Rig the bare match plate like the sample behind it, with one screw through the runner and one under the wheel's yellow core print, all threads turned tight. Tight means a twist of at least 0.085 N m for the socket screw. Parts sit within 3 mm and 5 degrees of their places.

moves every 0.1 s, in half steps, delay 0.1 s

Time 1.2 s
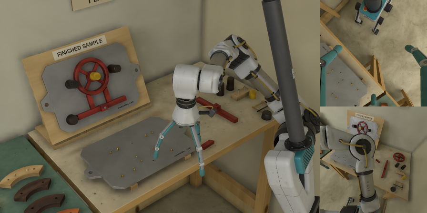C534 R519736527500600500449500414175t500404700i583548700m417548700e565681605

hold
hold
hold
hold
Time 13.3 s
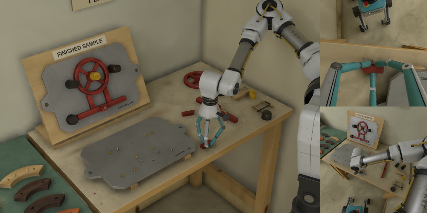C534 R545784601500600499403500476020t500485699i512506698m480509700e605667655

R491430494500482500500i502502501m507499499
R477406489502464499500t500498500m505498499
R447398481502442499500t500501500i498502500m506496499
R421404473502424499500t500503499i494499498m508494497e463472465
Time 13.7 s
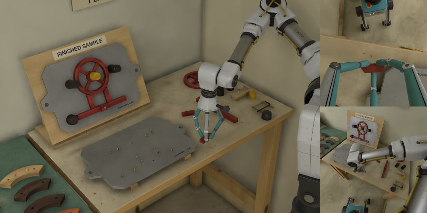C534 R540770600500600500410500456022t500483699i514506699m482510700e607661653

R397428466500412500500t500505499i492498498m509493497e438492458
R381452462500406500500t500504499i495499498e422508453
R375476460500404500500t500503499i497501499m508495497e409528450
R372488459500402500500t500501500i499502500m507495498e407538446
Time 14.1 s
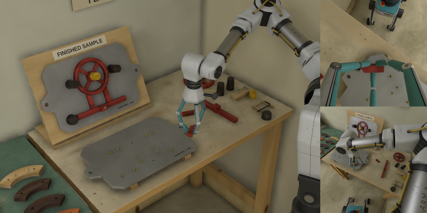C534 R524762595501600500438500422020t500484698i512505698m482510700e595661645

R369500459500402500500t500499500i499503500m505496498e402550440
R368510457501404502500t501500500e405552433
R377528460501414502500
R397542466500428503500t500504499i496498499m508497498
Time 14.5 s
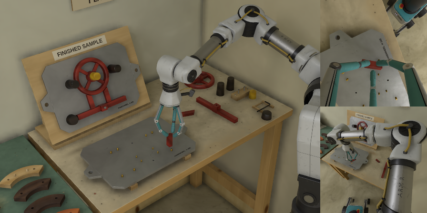C534 R503764589501600500485500401018t500484698i512508698m486506698e579669635

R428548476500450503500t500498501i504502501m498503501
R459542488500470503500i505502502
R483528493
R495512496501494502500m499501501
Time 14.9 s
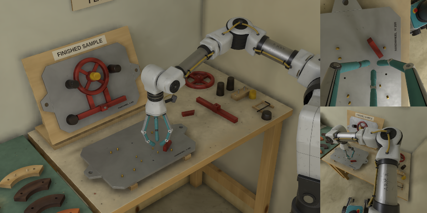C534 R493771587501600499507499400023t500482699i515509700m484509699e572677630

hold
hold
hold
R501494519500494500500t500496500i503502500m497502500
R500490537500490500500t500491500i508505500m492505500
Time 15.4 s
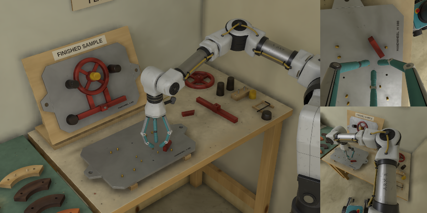C534 R493771587501600500509500400025t500481699i516509700m484509700e572677630

R501488549501488502500t500486500i512507500m487507500
R501490546501490502500t500484500i515508500m485509500
R499492530t500486500i513507500m487507500
R501494514
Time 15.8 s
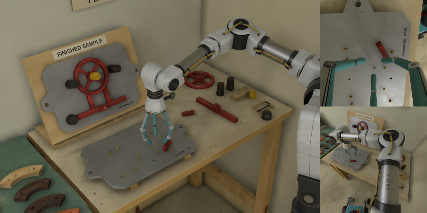C534 R493770594500600500514500401057t500464699i530517700m469518700e575677633

hold
hold
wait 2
R500502497
R500508497
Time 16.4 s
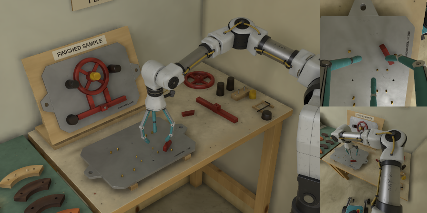C534 R493770595500600500515500401069t500459699i536520700m464520700e575677634

R500510497
R500510497
R500506497
R500506497
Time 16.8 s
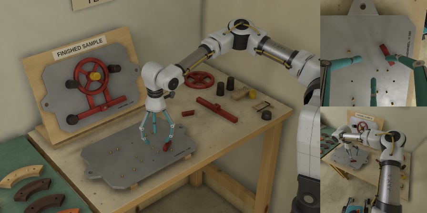C534 R493771595500600500515500401069t500459699i536520700m464520700e575679634

R500504497
R500506497
hold
R500498497
hold
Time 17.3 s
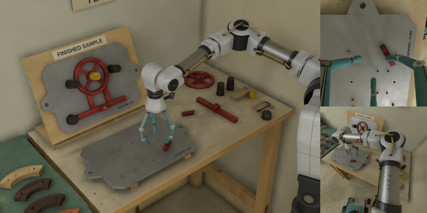C534 R493772595500600500515500401069t500459699i536520699m464520700e574679634

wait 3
Ri500501500
hold
R503500498
R503502498
R499502498
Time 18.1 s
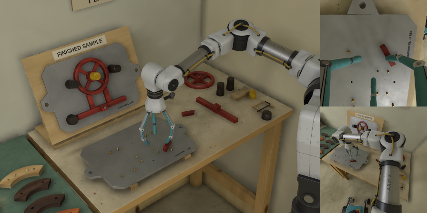C534 R493772595500600500515500401069t500459699i535521699m464520700e574679634

R494502499
R491502501
R490502503
R490502503i499499500
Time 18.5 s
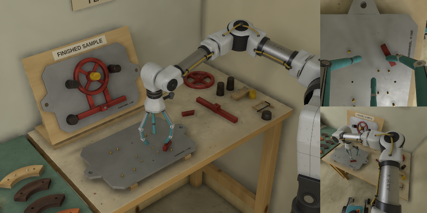C534 R492772596500600500515500401070t500459699i536521699m464520700e574680633

R488502501
R488504501
R490502500i502500501
R490502503
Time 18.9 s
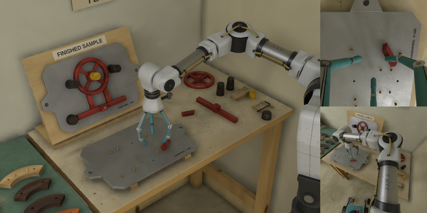C534 R490773597500600500515500401068t500459699i534520699m464520700e573681632

R490504503
R491494501i502501501
R496476498
R505454496i501500500
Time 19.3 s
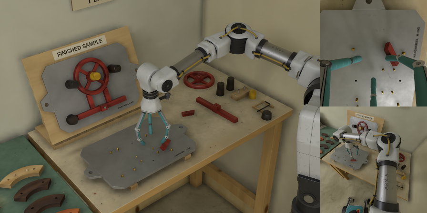C534 R488773597500600500515500401070t500459699i537521700m464520700e572681631

R517434493i499500499
R535432487e527458517
R556442482e536456526
R559458479e533464525
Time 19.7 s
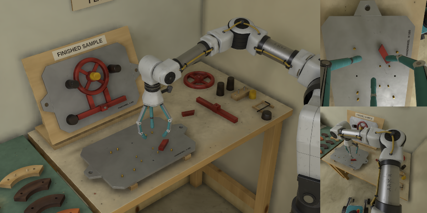C534 R493763596499600500515500401069t500459699i536521699m464520700e576675634

R552474483e528476522
R535484487499500498500
hold
hold
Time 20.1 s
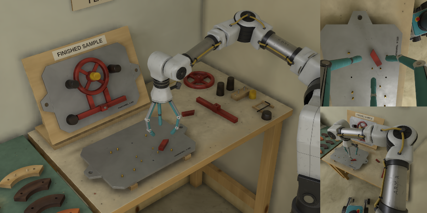C534 R499760594500600500515500401069t500459699i536521699m464520700e580671637

hold
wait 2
R499508496t500503500i497498500m503498500
R498518494t500509500i493495500m508496500
R495532494t500512500i490494500m511494500
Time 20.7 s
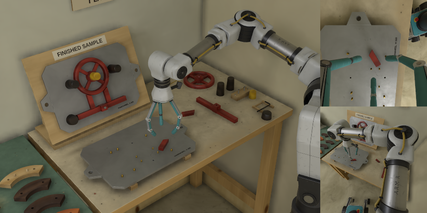C534 R500761594500600500515500401063t500462699i533519699m467519700e579672637

R495540494t500512500i490494500m510494500
R495538494t500503499i495498499m505497498
R496528495t500508498i490494498m511494497
R499516496t500500501i500500501m501500500
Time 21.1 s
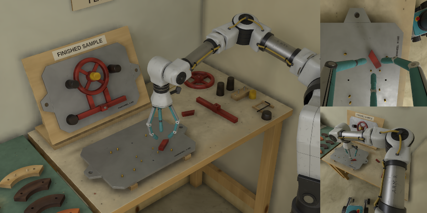C534 R499766593500600500515500401042t500472699i524514699m477513699e578676636

Rt500505499i495497499m505497499
Rt500498501i502501501m496502502
R500498497
hold
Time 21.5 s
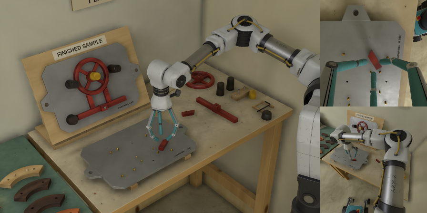C534 R499768593500600500515500401035t500475699i520512699m480512699e578676636

hold
R500512497500498500500
R499528498e497512500
R499540498
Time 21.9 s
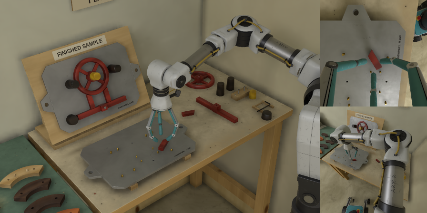C534 R499770593500600500516500401038t500474699i522512699m478513700e577677636

R499542498501498502500
R500534497
R500524497
R500514497
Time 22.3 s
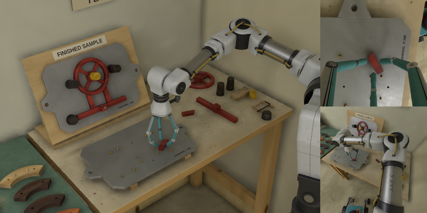C534 R498776593500600500516500401038t500474699i522512699m478513700e576680636

R500506497500500500500
hold
Rt500502500i498499500m503498500
Rt500505500i496498500m505497500
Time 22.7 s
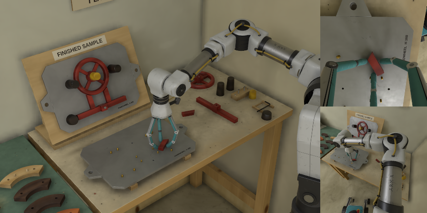C534 R498777593500600500516500401036t500475699i521512699m479512700e576680636

hold
Rt500505500i496498500m504498500
Rt500502500m504498499
Rt500506498i491495497m510495497
Rt500511496i484491494m515492494
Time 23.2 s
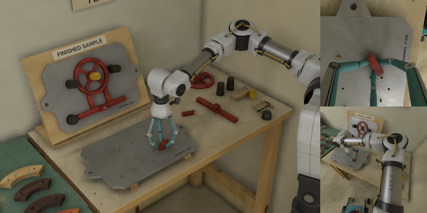C534 R498777593500600500516500401027t500480699i518511700m484509700e576680636

Rt500512496i483490494m516492494
Rt500510497i481489493m514495495
Ri483488493m510502498
Rt500503500i486488495m505509501
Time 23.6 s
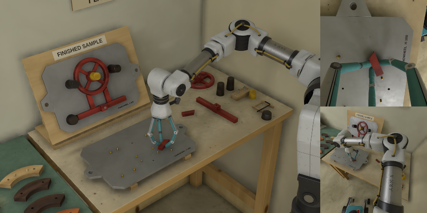C534 R498777593500600500516500401014t500488697i516512699m492498695e576680636

Rt500499501i491488496m502512502
Rt500497501i493490497m500511502
Rt500496501i494493498m499509502
Ri493498499m499503501
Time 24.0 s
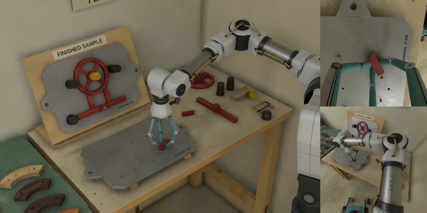C534 R498777593500600500516500401020t500485698i520509700m489505698e576680636

R500494497t500498501i493499499m499502500
R501482494t500501500i492498498m502500499
R498470494500496500500t500501500
R493466487500478500500t500501500i494497498m502501500
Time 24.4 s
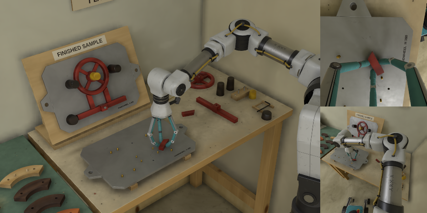C534 R498775593500600500516500401022t500484699i519510700m487506698e576679636

R489470481500458500500i495497498
R484482475502436499500t500499500e483502483
R483490473502422499500i496497499m501502500e482506481
R482496476503412500500e482514481
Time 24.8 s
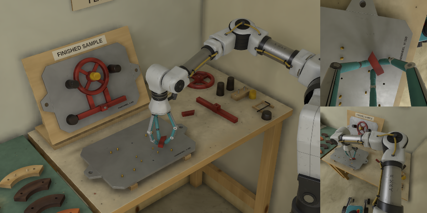C534 R496772590500600500539500408022t500483699i519510700m487506699e574679634

R484500477501410502500t500502499i494497498m503501499e485516486
R482502476501408502500t500504499i491495497m506499498
R483502473501410502500t500505499i490494497m507498498
R482504476500428500500t500506498i488493496m509497497
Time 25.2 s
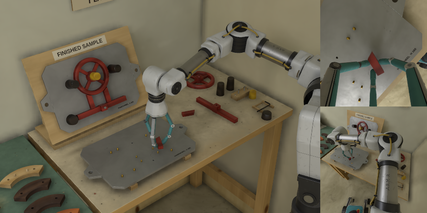C534 R493772587499600500578501438021t500484698i519510700m487506698e572682631

R484504477500448500500
R488502484t500503499i490494497m505500499
R495498489t500500501i492494498m501504501
Rt500499501i493494498m500506501
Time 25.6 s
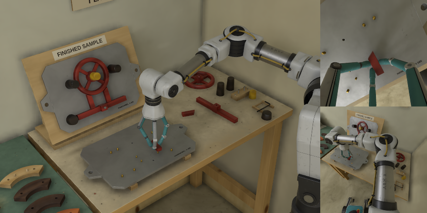C534 R491772584499600500593501462018t500486698i519510700m489503698e570684629

Rt500499500i494495498m500506501
Rt500498500i495496498
Ri495497498m500504500
Ri494499499m500501500
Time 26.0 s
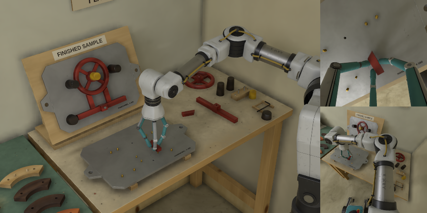C534 R491772584499600500593501463022t500484698i520509700m487506699e570684629

Rt500503499i490497497m504498498
Rt500506498i485494496m509496497
R502498499t500507498i486492495m511496496
Ri486491495m511497497
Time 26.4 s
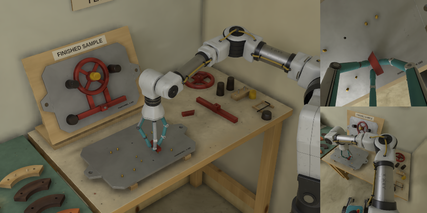C534 R491772584499600500593501463019t500485698i518510700m488504698e570684629

Ri488490495m508501498
Rt500502499i490491496m504505500
Rt500500501i492493497m501508501
Rt500498501i493494498m500508502
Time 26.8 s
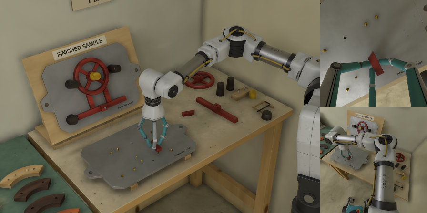C534 R491772584499600500593501463017t500486697i519510700m490502697e570684629

Ri494495498m500506501
R500500497502498499500t500498500i494498498m500502500
R499502498502494499500m499501500
R499506498502492499500t500498501i494499499
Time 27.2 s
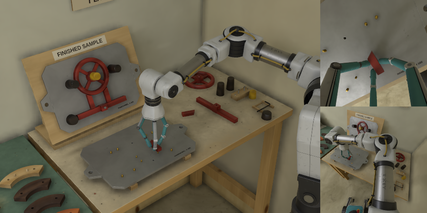C534 R491773584500600500593501464022t500483698i519510700m487505698e570684629

R499508498t500502500i492496498m504500499
R500510500t500507498i488493496m510497497
R500508497
R500508497t500504498i491494497m506500498
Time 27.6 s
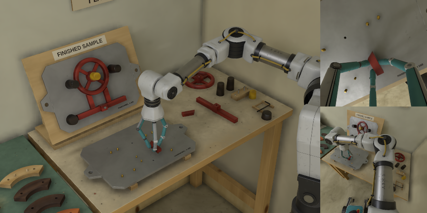C534 R490774584500600501594500466019t500485698i518510700m488504698e569685629

R500506497t500499500i493494498m502504500
R500506497t500498501i494495498m500506501
R500506497m500506501
R500506497i493495498m501505501e498498497
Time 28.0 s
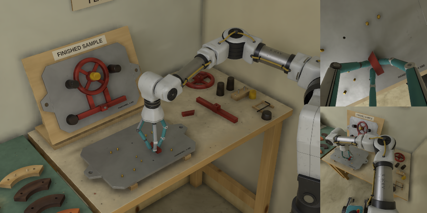C534 R491776584500600501594500466021t500484698i519510700m488505698e569686629

R500506497i494494498e498498497
R500498497i495495498e501504502
Rm501503500
hold
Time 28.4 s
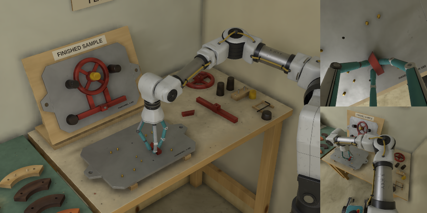C534 R490776584500600501594500466022t500484699i519510700m488506699e569686629

hold
hold
Rm502502500
Ri496496499
Ri498499500m501501500
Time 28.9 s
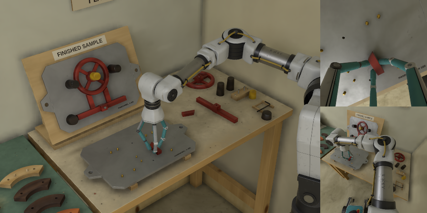C534 R491776584500600501594500466022t500484699i519510700m487506699e569686629

R500496497t500499500i501500500m499500500
Rt500498500i501500500m499501500
Rt500497500i502501499m498502500
Rt500497500m497502500
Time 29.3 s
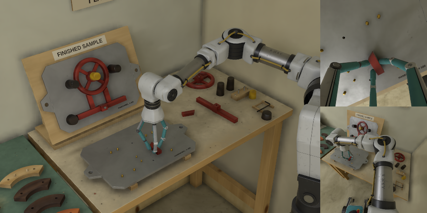C534 R490776584500600501594500466025t500482699i521511700m486507699e569686629

Rt500495500i504502500m494504500
Rt500494500i503502500m493504500
Ri500501500m495504500
hold
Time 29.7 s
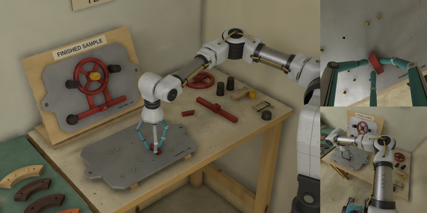C534 R490776584500600501594500466037t500476699i524513700m479511699e569686629

Rt500499501m499501501
hold
R500496497
R500484497
R503468500
R510462517500508500500
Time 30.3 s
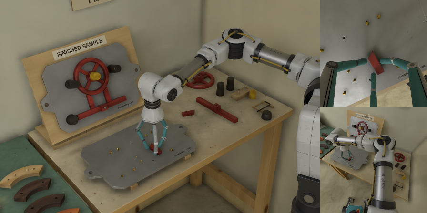C534 R490774584500600501594500466039t500474700i523513700m478513700e569685629

R521466539500518500500
R538478573500540500500e547482555
R552488603500564500500e564484572
R561498621500584500500e575488579
